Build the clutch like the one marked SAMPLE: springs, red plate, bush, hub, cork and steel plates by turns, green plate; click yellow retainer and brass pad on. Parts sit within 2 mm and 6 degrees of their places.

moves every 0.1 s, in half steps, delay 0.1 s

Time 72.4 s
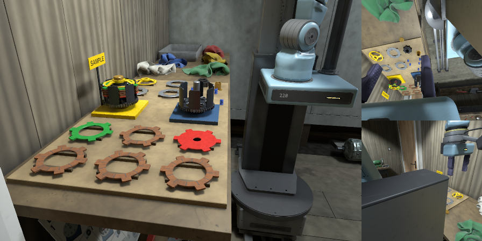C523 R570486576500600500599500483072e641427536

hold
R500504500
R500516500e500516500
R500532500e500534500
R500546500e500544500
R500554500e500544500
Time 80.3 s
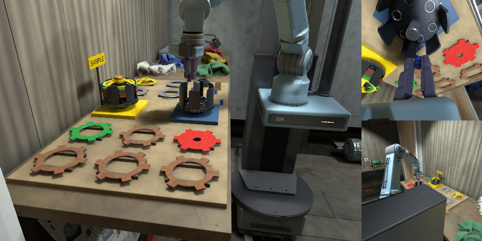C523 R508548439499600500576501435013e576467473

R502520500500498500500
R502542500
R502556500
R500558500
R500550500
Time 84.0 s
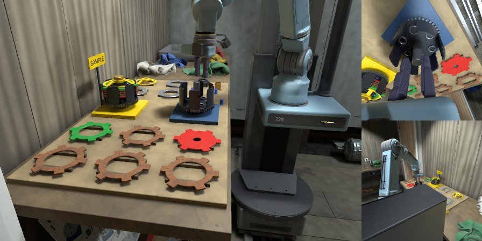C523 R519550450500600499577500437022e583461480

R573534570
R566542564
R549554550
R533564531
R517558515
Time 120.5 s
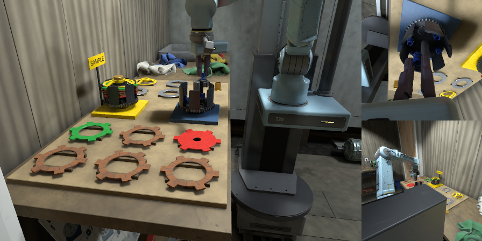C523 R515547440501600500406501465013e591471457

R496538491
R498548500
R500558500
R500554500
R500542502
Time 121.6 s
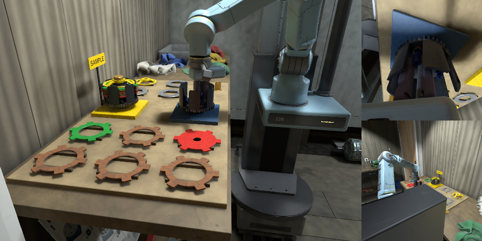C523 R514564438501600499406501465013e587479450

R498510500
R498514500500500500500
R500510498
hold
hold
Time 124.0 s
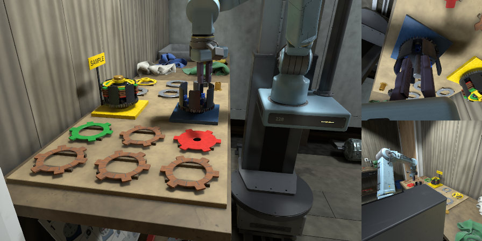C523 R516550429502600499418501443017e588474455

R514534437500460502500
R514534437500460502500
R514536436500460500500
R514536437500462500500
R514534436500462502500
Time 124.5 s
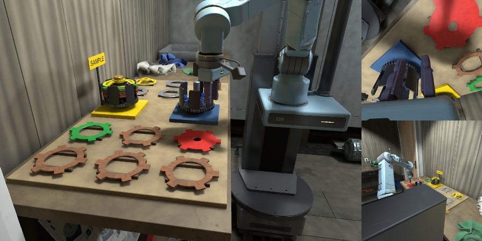C523 R519559412501600500444501417028e587481448

R516534438500460502500
R516534438500460500500
R511530447500468500500
R508522459500474502500
R503512478
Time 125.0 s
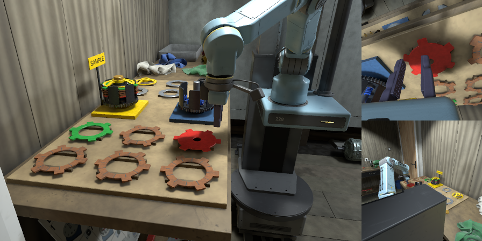C523 R523568396501600501476501403028e584489441

R502504492500496500500
hold
hold
R502520500498498500500
R506538501
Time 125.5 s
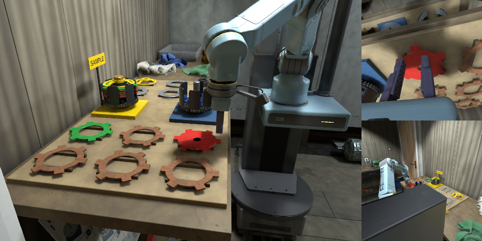C523 R524570393500600501483501402028e584491440

R506542501
R502536500
R500522502
hold
R500498502
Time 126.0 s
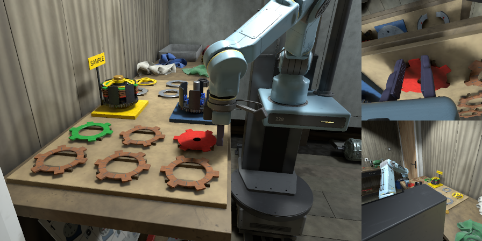C523 R525579393501600500483500401028e583494438

hold
R500500500500500500472
hold
R500500500
hold
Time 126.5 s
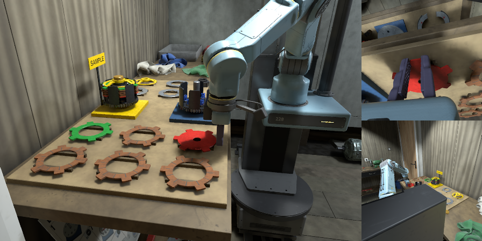C523 R525579393501600500483500401019e583494439

hold
hold
hold
hold
R500486500
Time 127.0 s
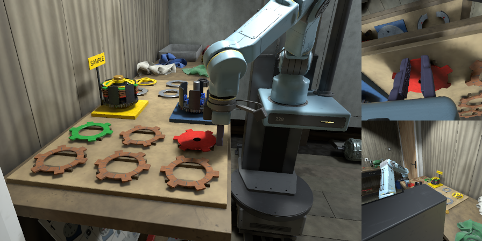C523 R525579393501600500483500401018e583494439

R500472502
R499450504e512480509
R500436508
R501418521
R501412535
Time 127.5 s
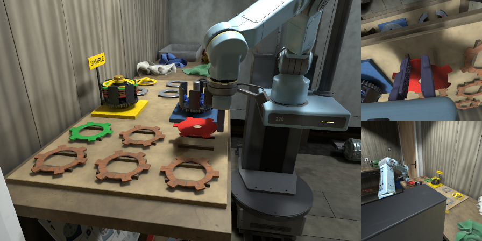C523 R525567395501600500483500401018e585490441

R503420552
R504438567502498500500
R503456585
R504472598
R504488606500500500500
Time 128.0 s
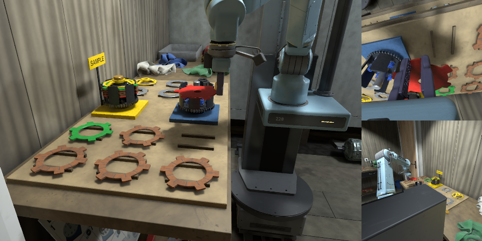C523 R525550413501600500484500401018e589475453

R504500606
R504506598
R502506583
R501506560
R501502537
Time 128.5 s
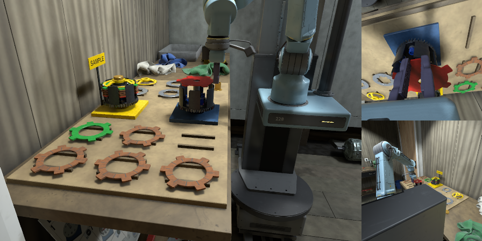C523 R526551438501600500484500401018e592464468

R501500519
hold
hold
hold
R500502498499500504500
R500506498
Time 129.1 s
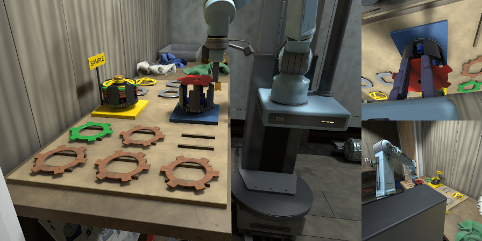C523 R526551442501600500484500401018e592462471

R500514500501500504500
R498522500
R500516500
R500504500
hold
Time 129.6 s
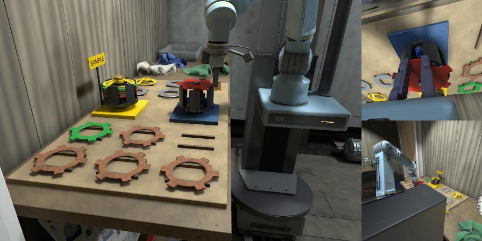C523 R526555442499600500484500401018e592463469

hold
R500500500500500500510
R500500500500500500507
hold
hold
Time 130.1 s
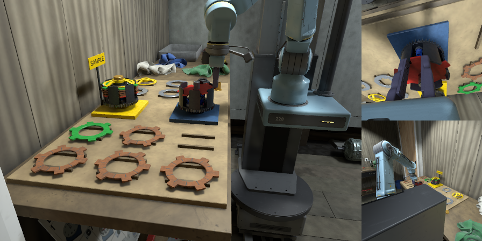C523 R526555441499600500484500401026e592463469

hold
hold
R500488502
R501476504
R504474516
R507480531
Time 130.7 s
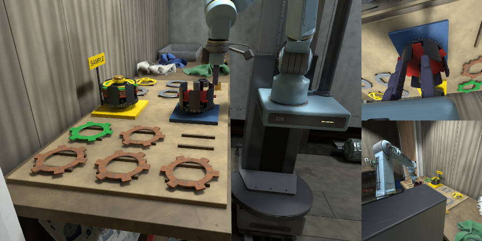C523 R526553442499600500484500401026e593462470

R509496556
R513512578500500498509
R516522593
R519524598
R518524599
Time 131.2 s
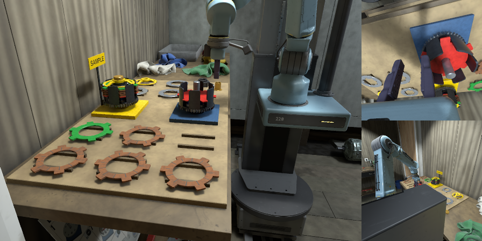C523 R529553458499600500484500401035e594457480

R518524601
R518524599
R520526600
R518524599500502500500
R516524599
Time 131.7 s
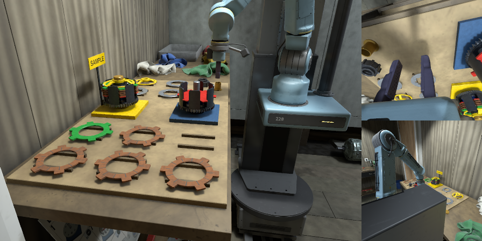C523 R534559485499600500485500401035e594453492

R517524597
R517522589502500499500
R511516569
R507512545
R505506522
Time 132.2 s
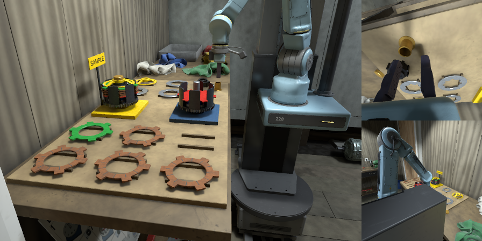C523 R538565510500600500484500401035e591452500

R502502507500500500500
hold
hold
R498524501
R499546504
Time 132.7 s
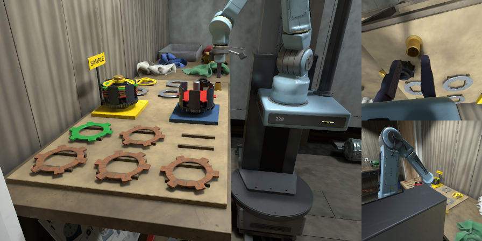C523 R539566512500600500484500401035e590452501

R500552502
R502542500
R500524502
hold
hold
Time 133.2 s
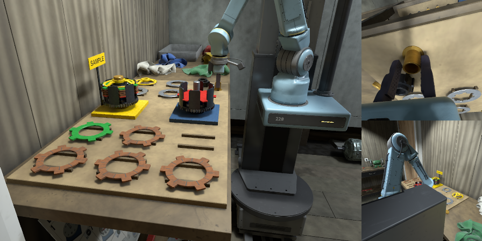C523 R539577513500600500484500401035e579457498

R500500500500500500487
hold
hold
hold
hold
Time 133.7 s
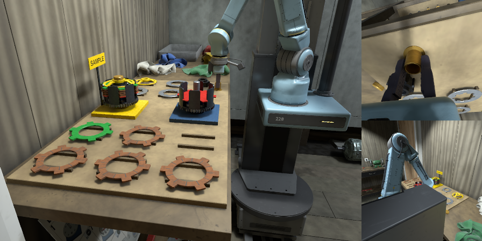C523 R539577513500600500484500401026e579457498

R500498500500500500495
hold
hold
hold
R500488500
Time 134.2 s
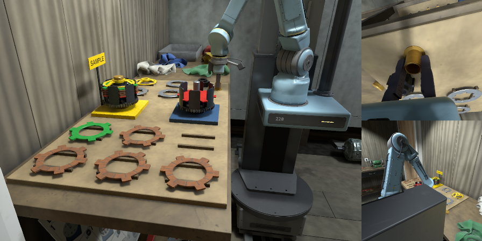C523 R539577513500600500484500401025e579457498

R500472498
R497458489
R489452477
R479454451e535492482
R471460427e524500471
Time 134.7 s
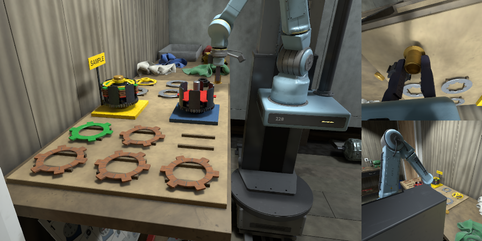C523 R537567510500600500484500401025e587454499

R465464409
R462464404500502500500
R463464402
R461464401
R460464403
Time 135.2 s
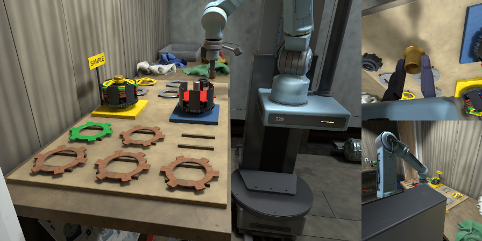C523 R528557485500600501483501401025e591455489

R461462401
R463462402
R462464404
R462466406
R463468410
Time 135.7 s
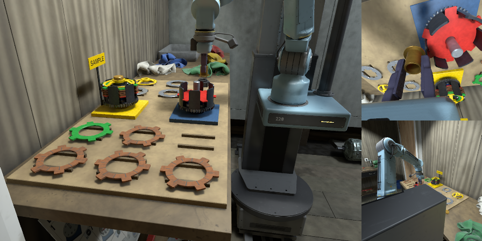C523 R517547458500600501483501401025e589460477

R471482429
R478498447
R488514472
R497524489
R499518498
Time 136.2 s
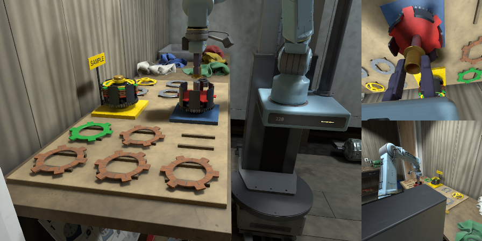C523 R512546443500600500483500401025e584466468

hold
hold
hold
R500502500
R502508500
R501520502
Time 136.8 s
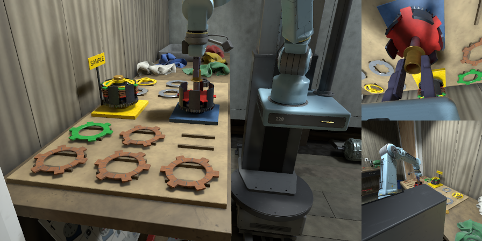C523 R512548443500600500483500401025e584467467

R500530500
R498534500
R500536500
R500536500
R500532500
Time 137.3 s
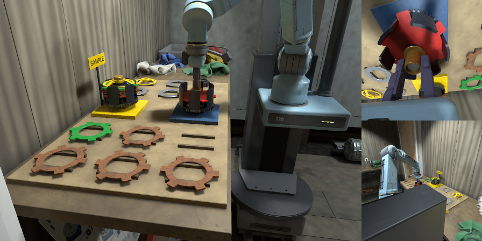C523 R512557443500600500483500401025e582469465

R500518500
hold
hold
R500500500498500500510
R500500500498500500505
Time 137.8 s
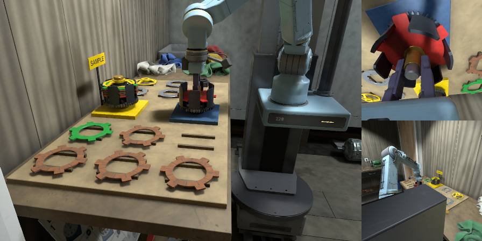C523 R512560443500600500483500401025e581470464

hold
hold
hold
hold
R500480500
R500462500
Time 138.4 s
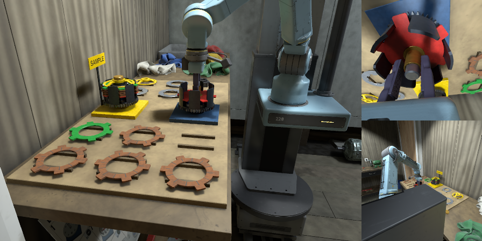C523 R512560443500600499483500401030e581470464

R500456500
R500460500
R502462509
R503466521
R505484545
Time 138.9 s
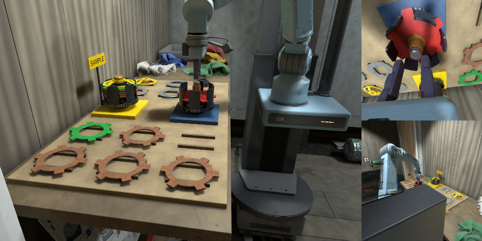C523 R512548444500600499483499401030e583467468

R510504566500500500519
R513516588e510480533
R514522599
R517526605
R517526605
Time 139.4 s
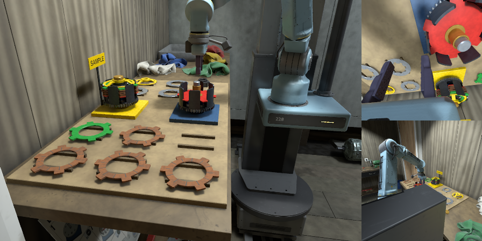C523 R515551466500600499483499401049e586461477

R517526605
R515526605502500500500
R514526607
R515526605
R517526605
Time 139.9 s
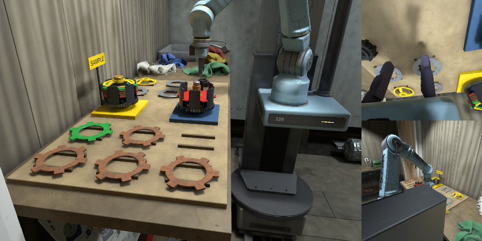C523 R519558495500600500483500401049e584458488

R517526605
R515524603
R513524596
R510518573
R507512547
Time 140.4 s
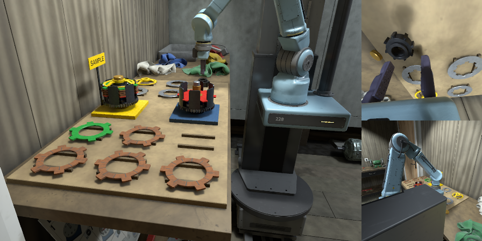C523 R523565522500600500483500401049e578457499

R504506524
hold
hold
hold
R500520502
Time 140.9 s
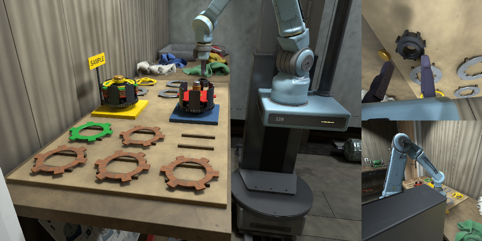C523 R524566526500600500483500401049e576458501

R499538504
R498542501
R500534500
R500520500
R500506502
